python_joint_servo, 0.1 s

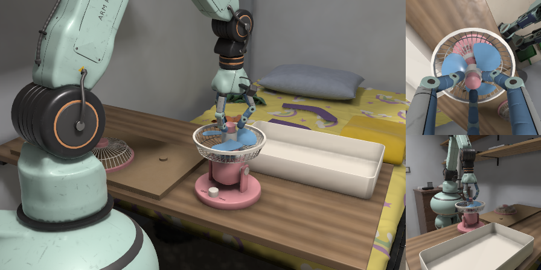R joints 39 20 111 7 44 -138, 344 -284 207, 1 0 -100, -7 100 0, 37, tips 0 -27 146, 23 13 146, -23 13 147. Torso joints 291. Base. Camera -675 -297 628, 91 7 -41, 8 -100 0
arm.servo_j([0.684, 0.344, 1.935, 0.114, 0.765, -2.402])
arm.gripper.move(0.037)
arm.move_thumb(0.000, -0.027, 0.146)
arm.move_index(0.023, 0.013, 0.146)
arm.move_middle(-0.023, 0.013, 0.147)
torso.move(0.291)
base.move(0.000, 0.000, 0.000)

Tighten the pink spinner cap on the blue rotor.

arm.servo_j([0.684, 0.344, 1.935, 0.113, 0.765, -2.400])
arm.gripper.move(0.031)
arm.move_thumb(0.000, -0.023, 0.146)
arm.move_index(0.019, 0.011, 0.146)
arm.move_middle(-0.018, 0.010, 0.147)
